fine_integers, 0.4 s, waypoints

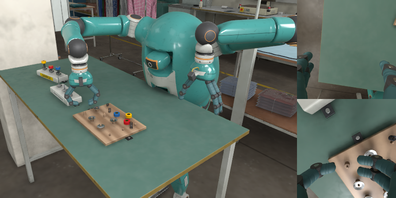R 540 -61 48, -1 0 -100, -83 55 1, 37, tips 0 -28 129, 12 26 131, -12 26 131. L 352 361 139, 0 0 -100, 0 -100 0, 126, tips 0 75 145, 12 -74 147, -12 -74 147. Camera 1068 763 531, -67 -60 -43, -67 74 2
53965,-6059,4806,14825,-27640,-63,3661,0,-2750,12950,1151,2620,13068,-1151,2620,13055,35212,36115,13854,-31404,-1,25,12610,0,7514,14544,1152,-7402,14656,-1151,-7402,14656

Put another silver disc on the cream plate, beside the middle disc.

56679,7105,4507,10954,-29484,-47,3627,0,-2729,12966,1151,2571,13059,-1152,2571,13047,35212,36119,13927,-31414,-6,2,12610,0,7514,14544,1152,-7402,14656,-1151,-7402,14656
